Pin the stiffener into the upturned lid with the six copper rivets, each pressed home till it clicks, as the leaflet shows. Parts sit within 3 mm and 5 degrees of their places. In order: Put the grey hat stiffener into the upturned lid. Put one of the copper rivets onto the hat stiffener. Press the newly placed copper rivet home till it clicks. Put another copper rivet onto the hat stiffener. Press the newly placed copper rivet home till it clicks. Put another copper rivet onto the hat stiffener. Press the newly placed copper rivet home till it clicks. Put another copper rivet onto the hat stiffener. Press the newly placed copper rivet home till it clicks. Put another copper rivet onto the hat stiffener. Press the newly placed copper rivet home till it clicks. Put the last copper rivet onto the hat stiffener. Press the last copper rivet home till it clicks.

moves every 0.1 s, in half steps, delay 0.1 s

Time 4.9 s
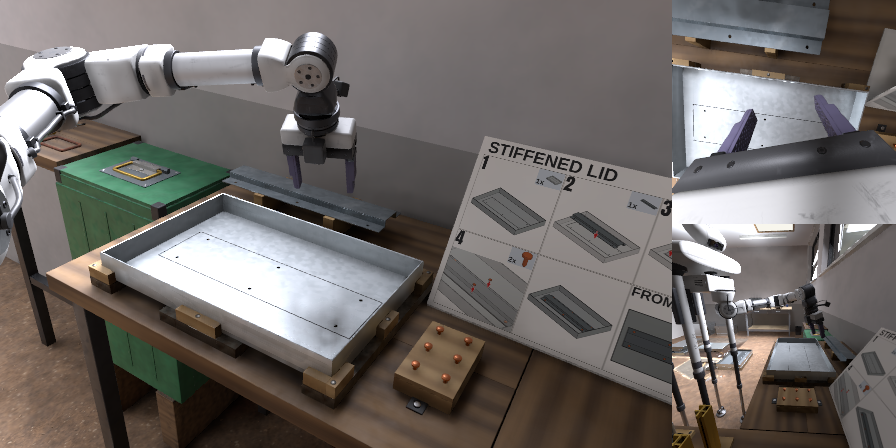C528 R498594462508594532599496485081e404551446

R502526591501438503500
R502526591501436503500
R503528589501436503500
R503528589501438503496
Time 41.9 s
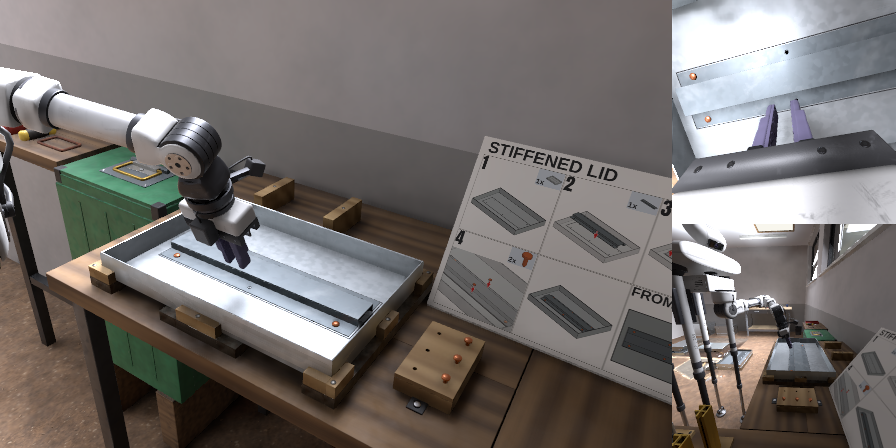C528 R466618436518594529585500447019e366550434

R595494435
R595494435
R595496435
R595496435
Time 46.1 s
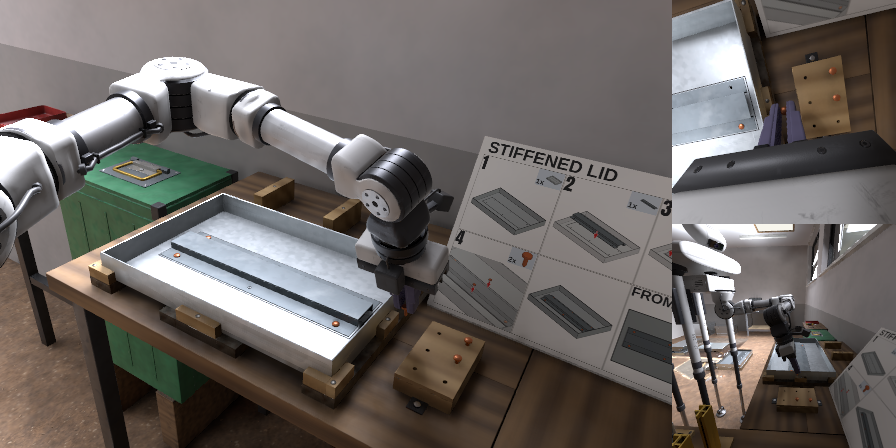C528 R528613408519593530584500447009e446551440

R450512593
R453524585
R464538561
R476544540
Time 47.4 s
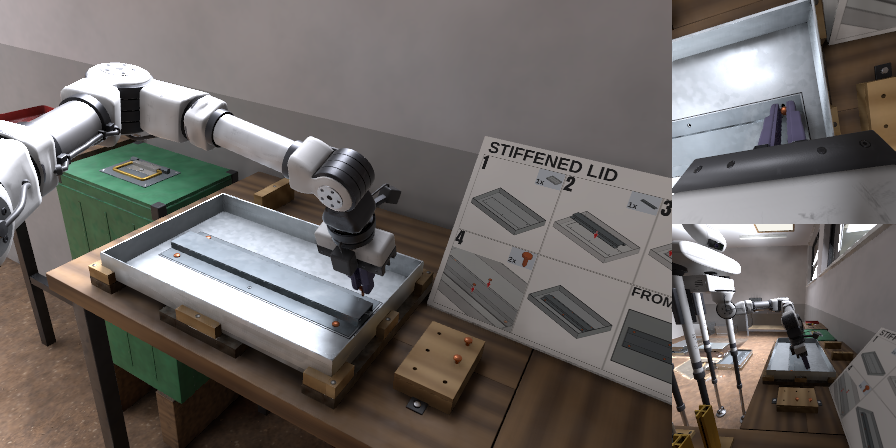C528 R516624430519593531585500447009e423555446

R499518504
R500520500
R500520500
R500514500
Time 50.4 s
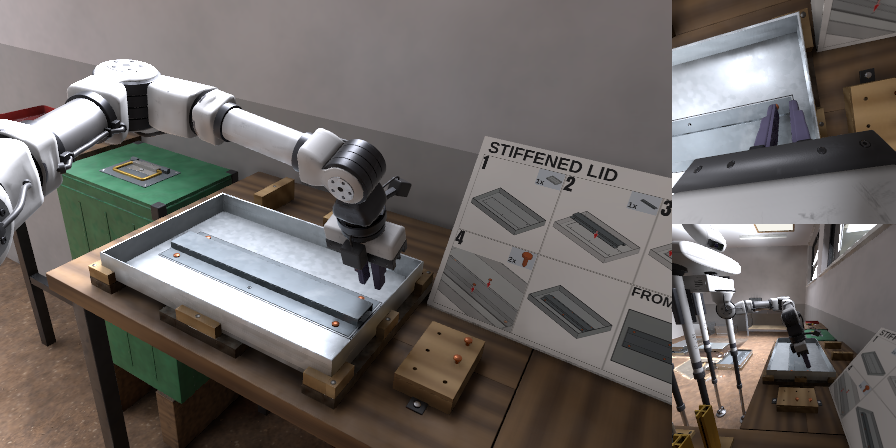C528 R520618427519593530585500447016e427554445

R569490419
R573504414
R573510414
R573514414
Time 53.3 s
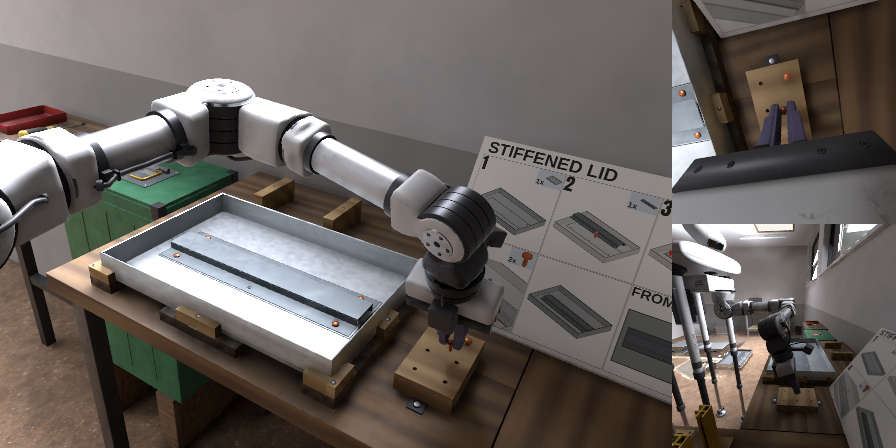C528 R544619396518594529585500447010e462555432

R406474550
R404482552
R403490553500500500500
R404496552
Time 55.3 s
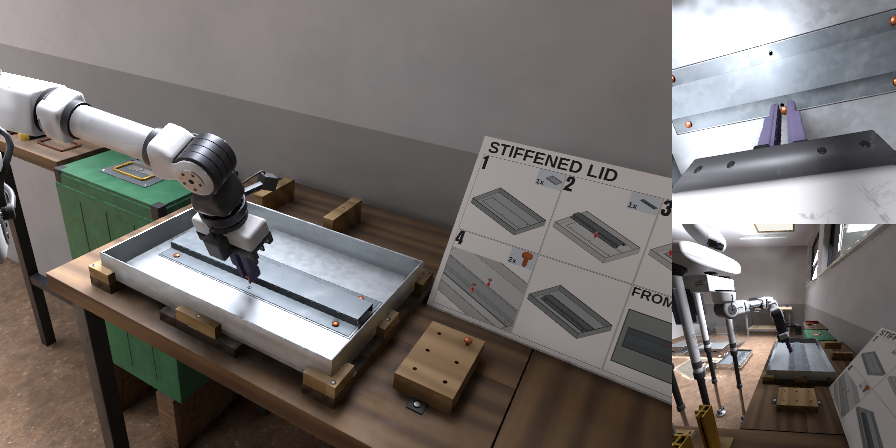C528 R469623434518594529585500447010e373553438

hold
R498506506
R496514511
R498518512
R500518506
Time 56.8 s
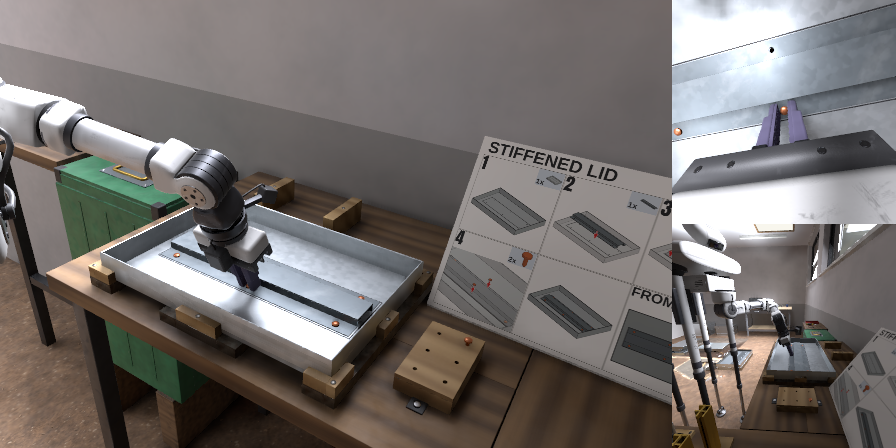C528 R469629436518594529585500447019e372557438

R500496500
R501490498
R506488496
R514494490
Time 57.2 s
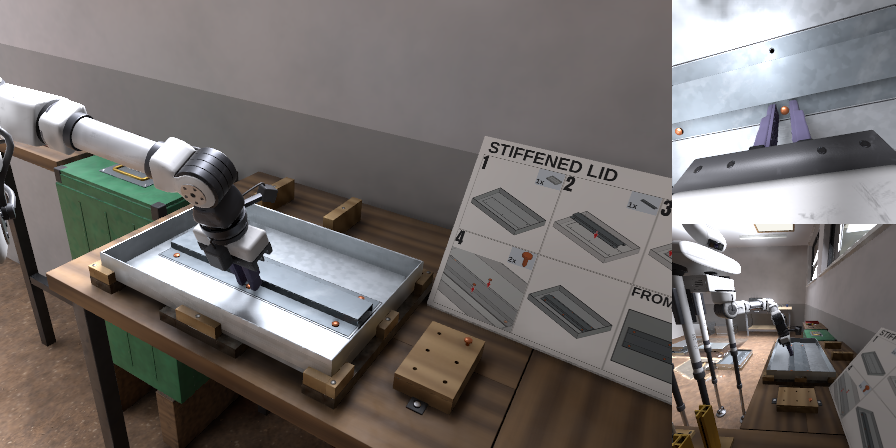C528 R469628436518594529585500447017e372557438

R517506489
R510516495
R504522500
R501528503
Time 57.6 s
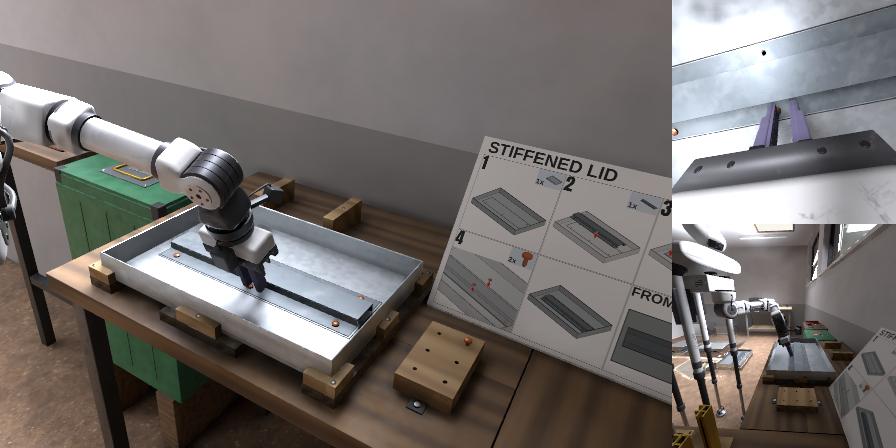C528 R471628435518594529585500447017e376557439

R503532503
R503532503
hold
hold
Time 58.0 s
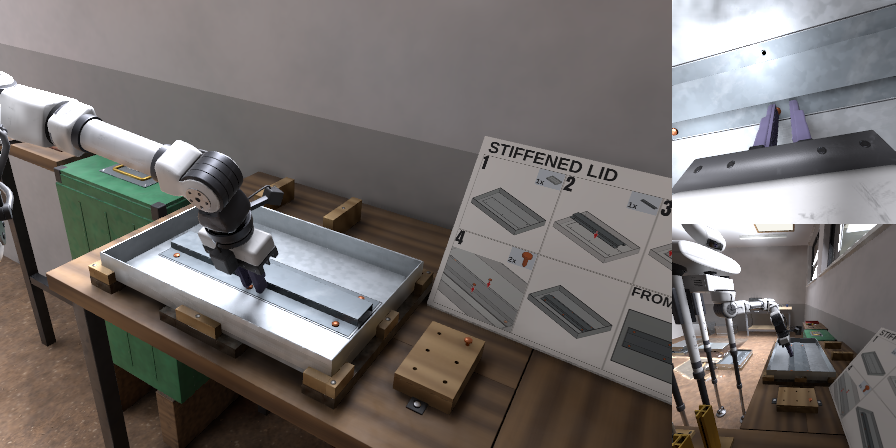C528 R471629435518593531585501447017e376557439

R502512501
R500492500
R502466501
R505444498
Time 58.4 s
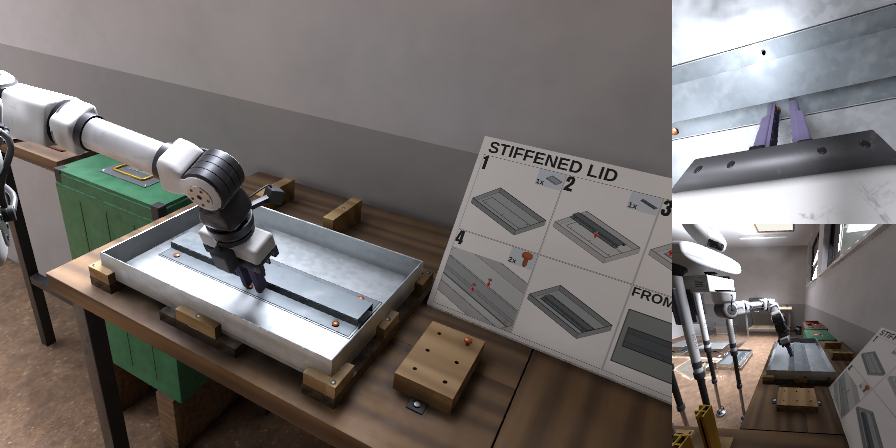C528 R471628435518594529585501447017e376557439

R530452488
R562476478
R588490469
R597492464500500500503
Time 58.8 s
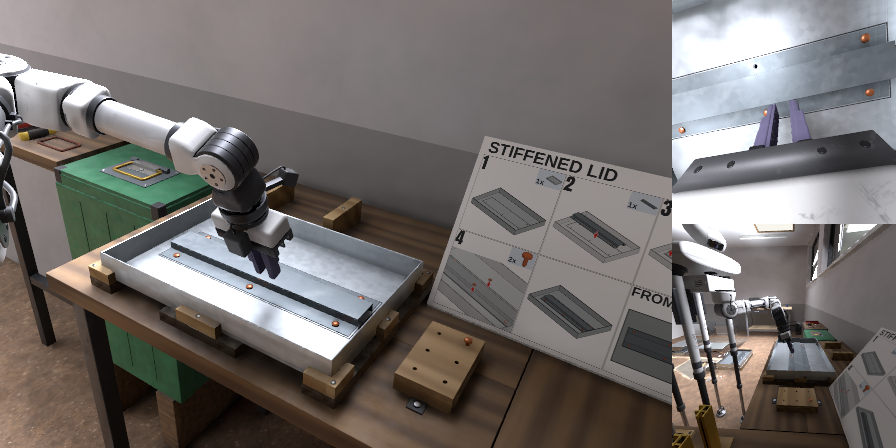C528 R479620432518594529585500447017e382553441

R600490461
R600490461501500498504
R602488461
R602490461
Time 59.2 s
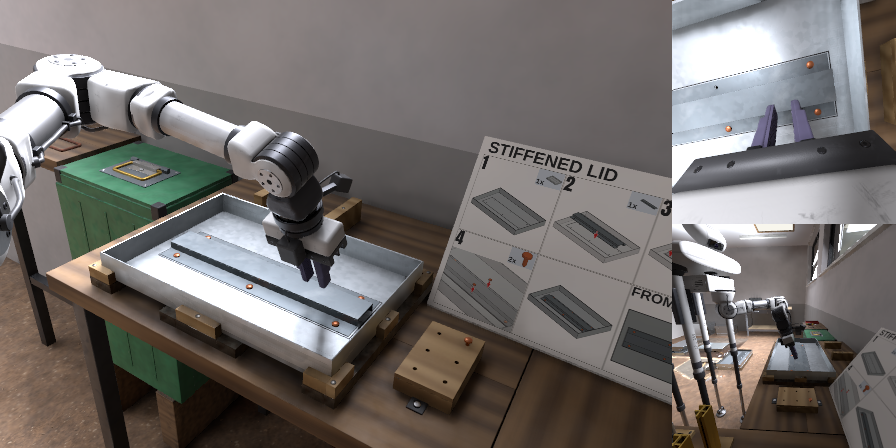C528 R499618424518594529585500447021e406553446

R600492461
R600494461
R602496461
R602500461
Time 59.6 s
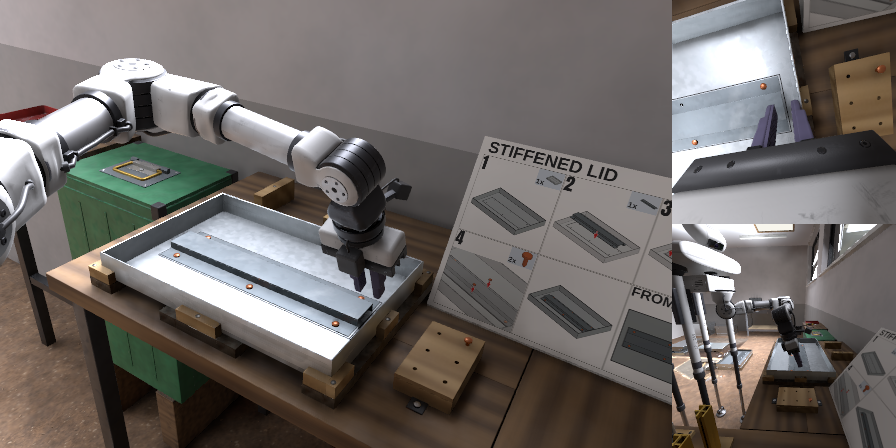C528 R520616417518594529585500447021e429553445

R599506462
R599510462
R599514462503500499500
R594518465
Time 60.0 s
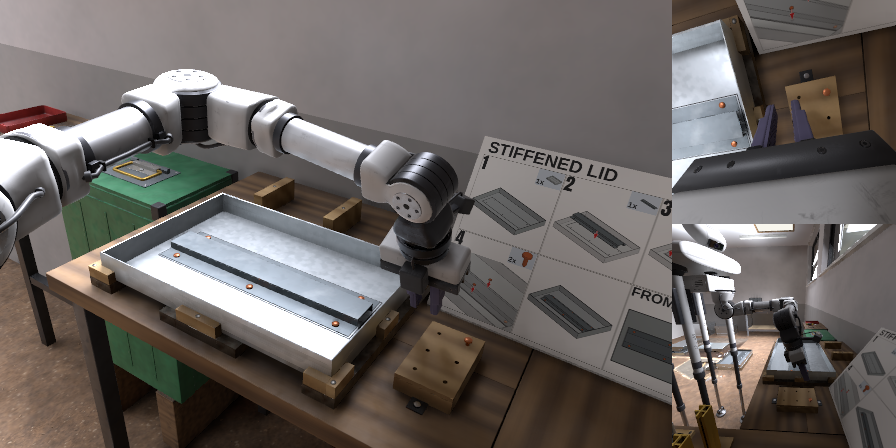C528 R540617409518594529585500447021e450555438

R575524470
R552530481
R525530490
R506526496
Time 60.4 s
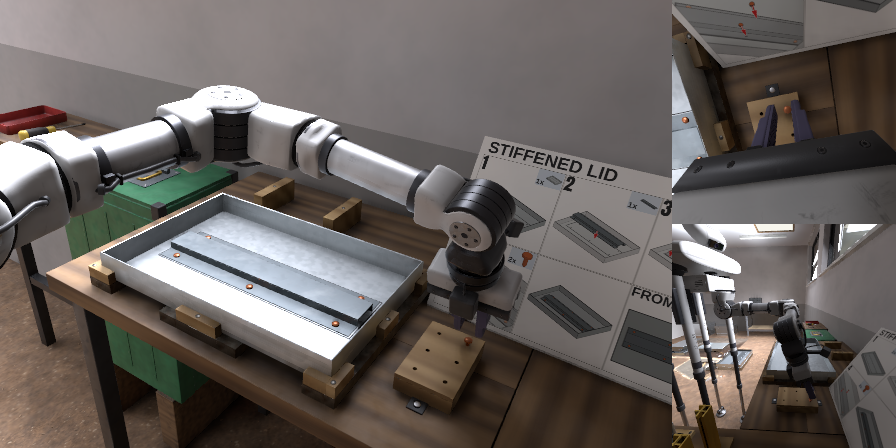C528 R554622404518594530585500447021e465558429

R496520499
R496514499
R497508501
hold
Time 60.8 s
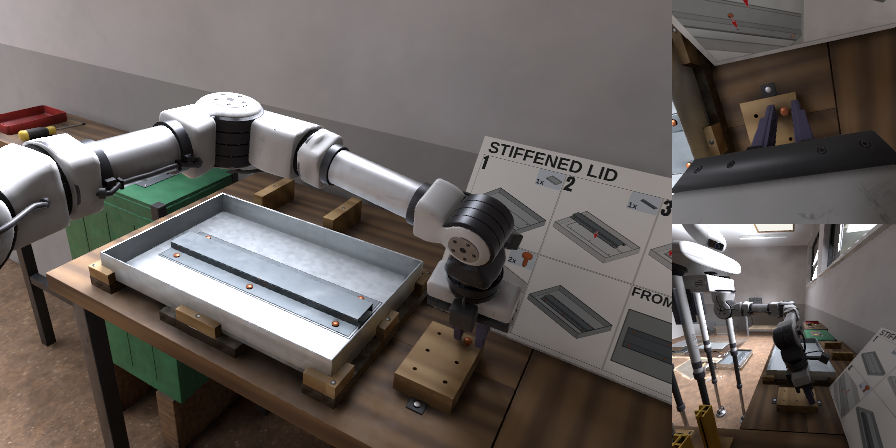C528 R554626404519593530585500447021e466560429

hold
hold
R498500499
R498500499500502500479
hold
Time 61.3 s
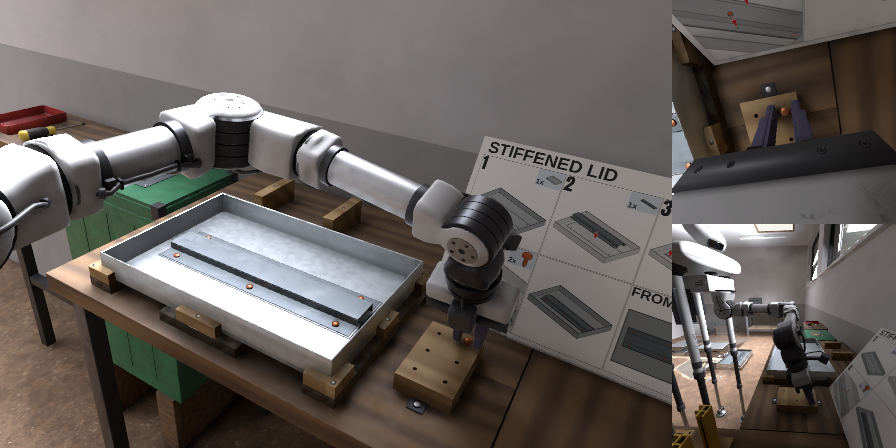C528 R554626404519593530585500447021e466560429

R500500500500500500500
R500500500
hold
hold
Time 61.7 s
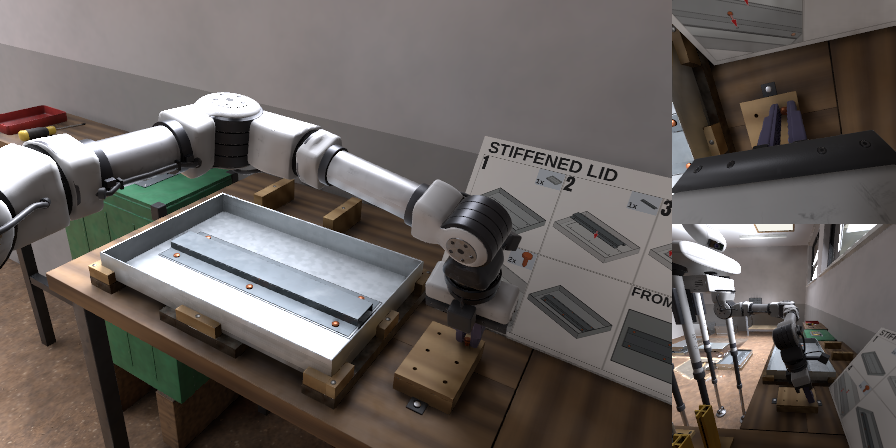C528 R554626404519593530585500447010e465560429

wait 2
R500486500
R497474503
R480460514
R457456529
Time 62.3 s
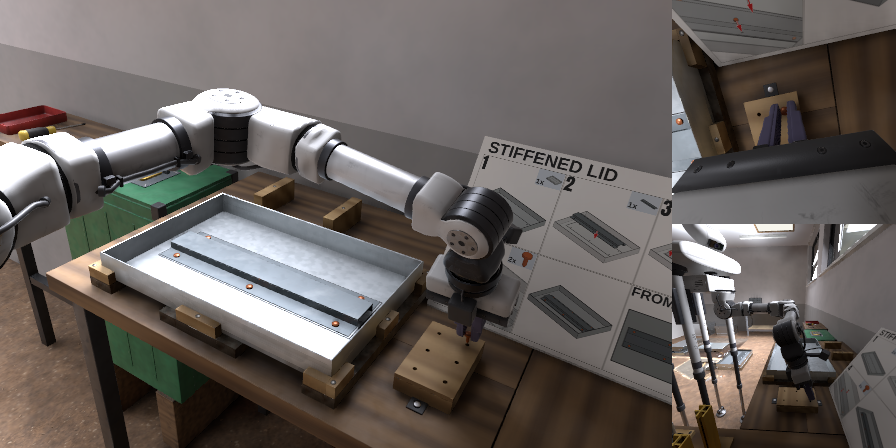C528 R553623404519593530585500447010e465559429

R435458544
R420466553
R412476559
R411482561
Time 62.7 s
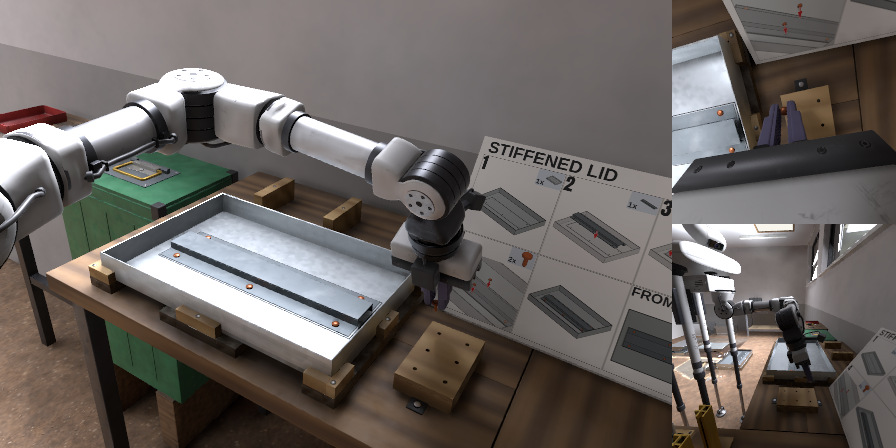C528 R540615413519593530585500447010e453554437

R411490561
R409496560
R409504560
R409508562
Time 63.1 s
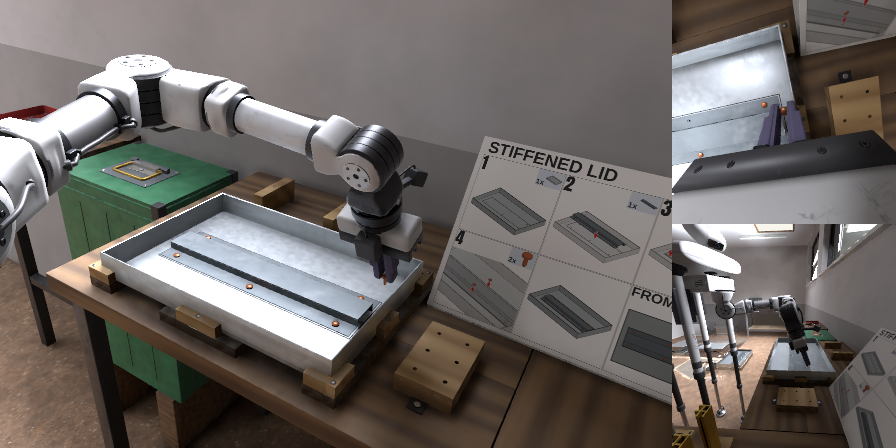C528 R521613425519593530585500447010e432552444

R409512562
R409512562
R409512560
R411512561
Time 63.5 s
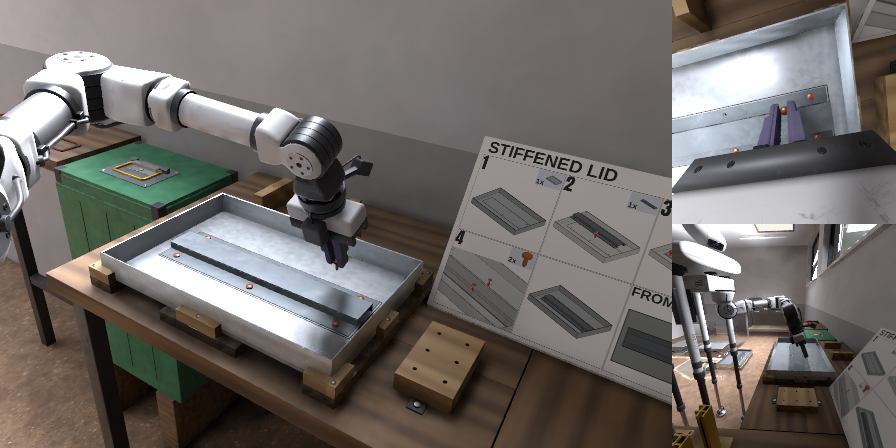C528 R503615437519593530585500447010e410552446

R409512560
R413514557
R429520546
R451528533
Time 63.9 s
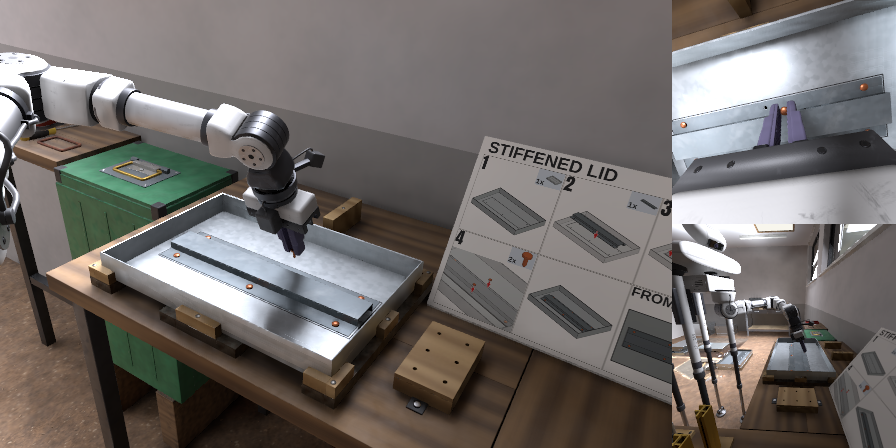C528 R485618448519593530585500447010e388553443

R475526516
R487520506
R496510500
hold
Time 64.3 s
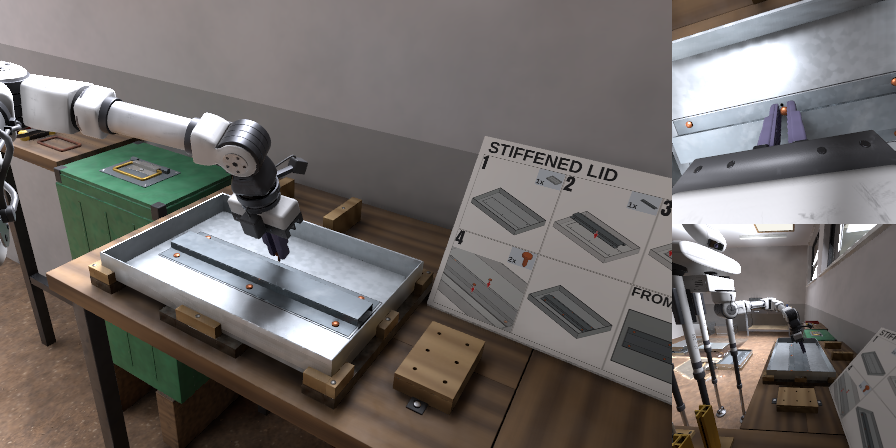C528 R480623451519593530585500447010e381555441

hold
hold
R500508506
R498516512
R498520512
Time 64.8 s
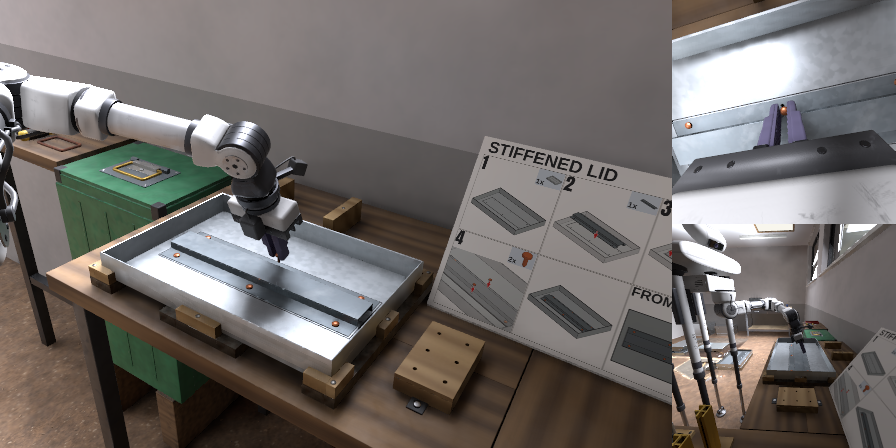C528 R480624452519593530585500447010e381556441

R500518504
R500520500
R500520500
R500514500
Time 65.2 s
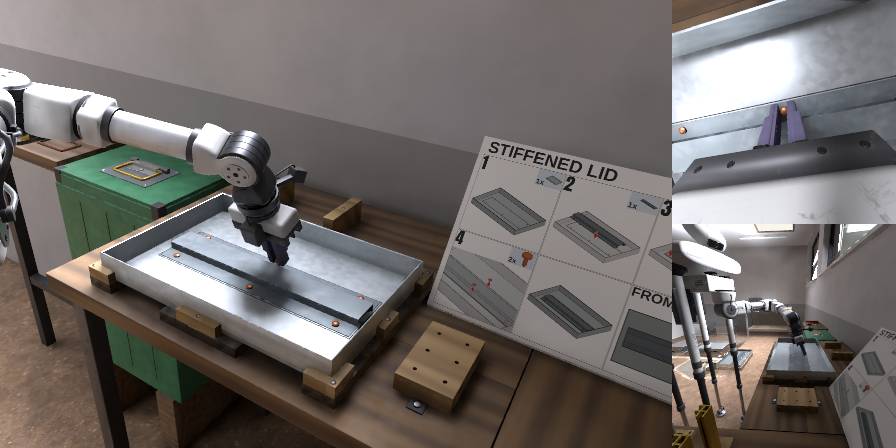C528 R479628453519593530585500447010e381558441

hold
R500500500
hold
hold
R500500500500500500510
R500500500500500500506
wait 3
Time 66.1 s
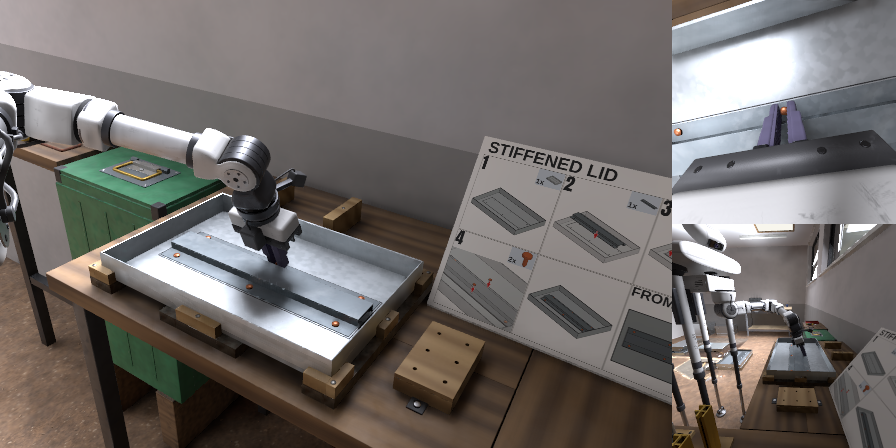C528 R480629453519593530585500447016e381559441

hold
R500496500
R503490499
R506488496
R512494490
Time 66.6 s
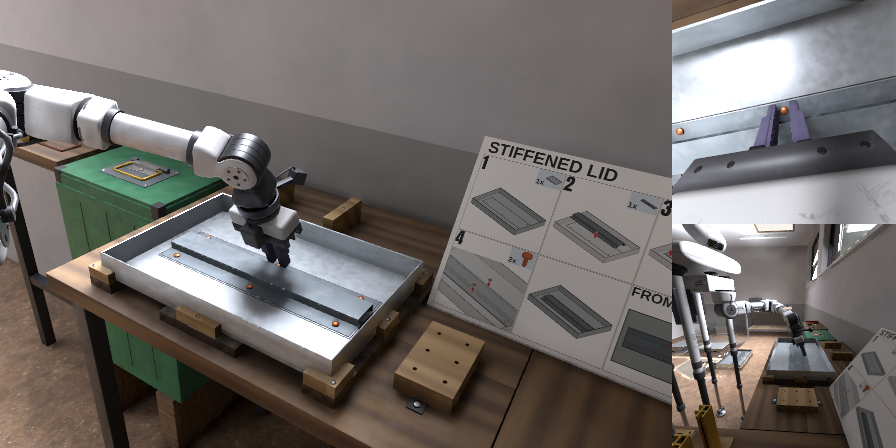C528 R480628453519593530585500447016e381559441

R514506490
R510516495
R504522500
R502530501
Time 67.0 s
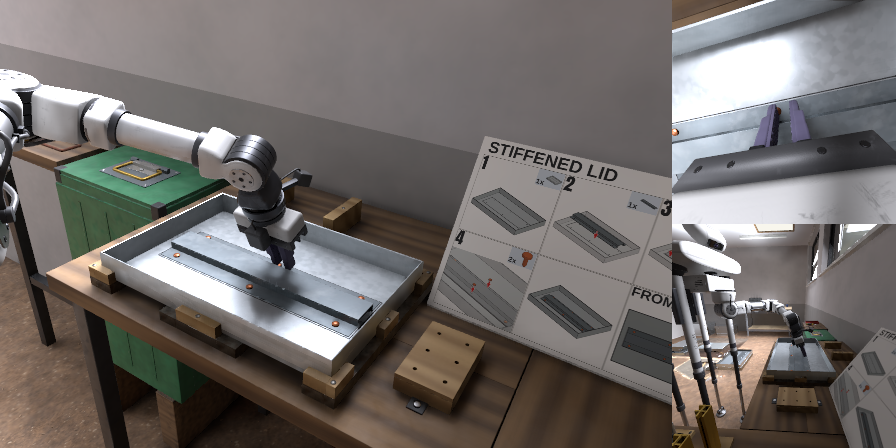C528 R482628452519593531585500447016e383559442

R503532503
hold
hold
R501512503
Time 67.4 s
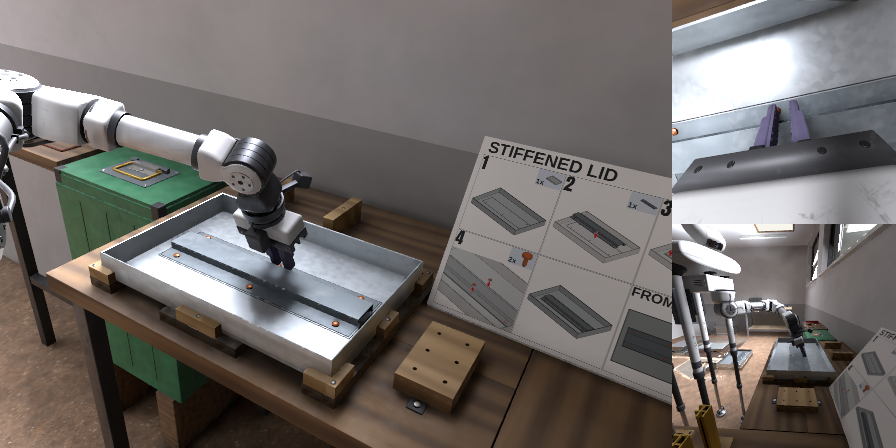C528 R482628451519593532585501447016e384559442

R500490500
R502466501
R502440501499500497516
R500428500
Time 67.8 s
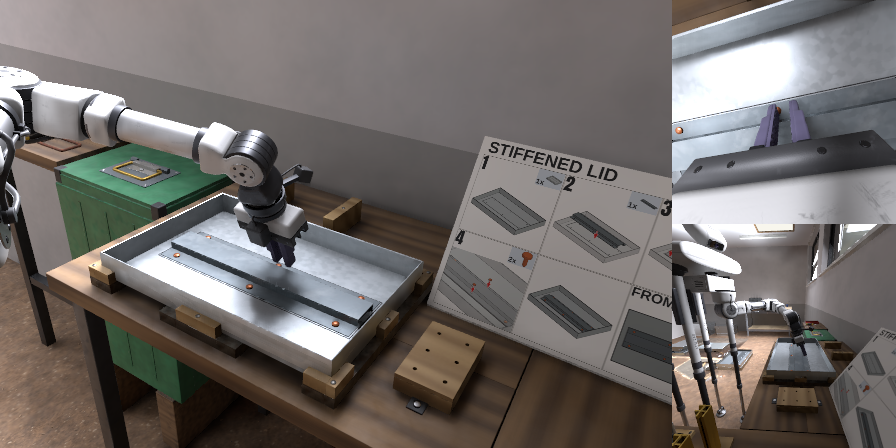C528 R482624452519593530585500447016e383558442

R500428500500500500536
R500422500
R500414500500500500540
R499412502500500500538
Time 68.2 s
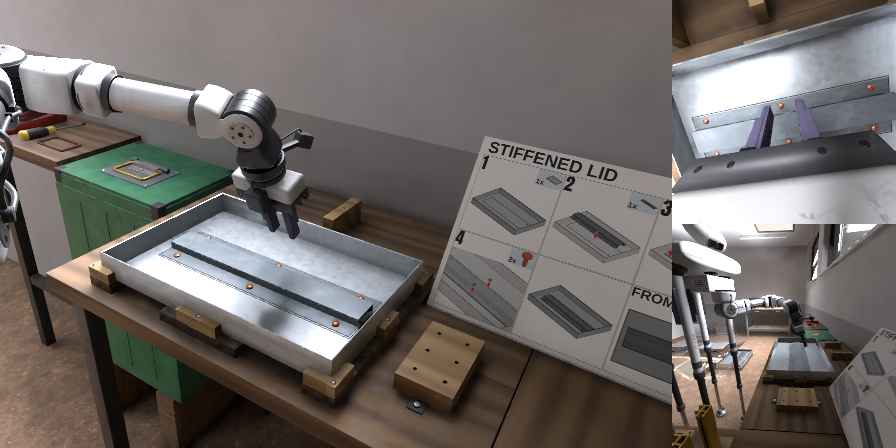C528 R482609451519593530585500447039e382550441

R499420502500500500531
R499440502
R500460500
R500482500
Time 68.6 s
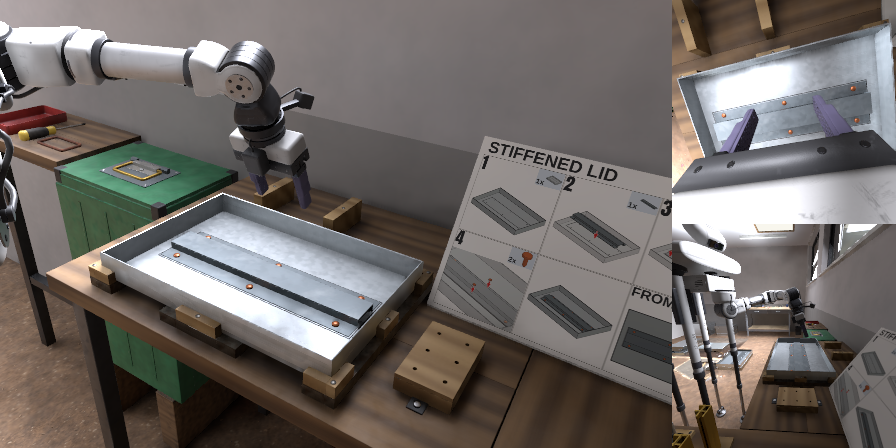C528 R482595452519593530585500447077e382542439

hold
hold
hold
R500500500
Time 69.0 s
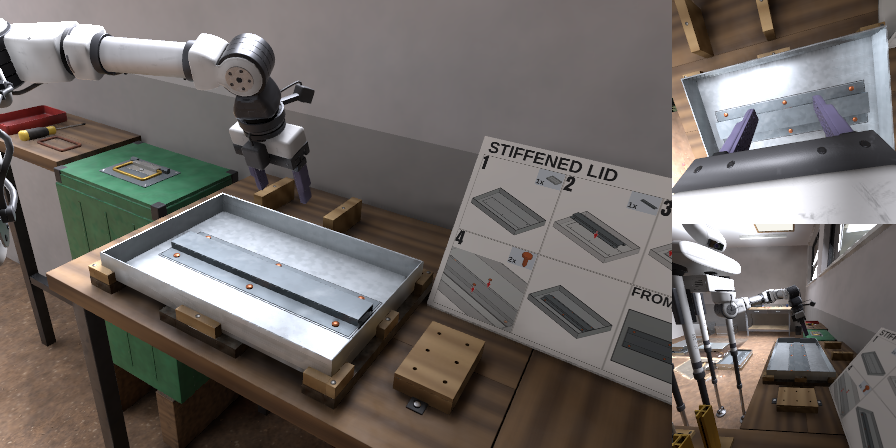C528 R482593451519593530585500447077e382541439

hold
hold
hold
hold
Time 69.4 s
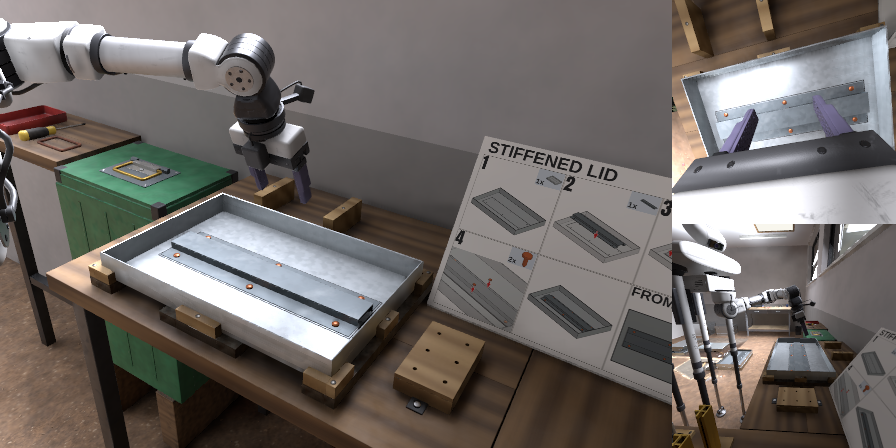C528 R482593451519593530585500447077e382541439

done
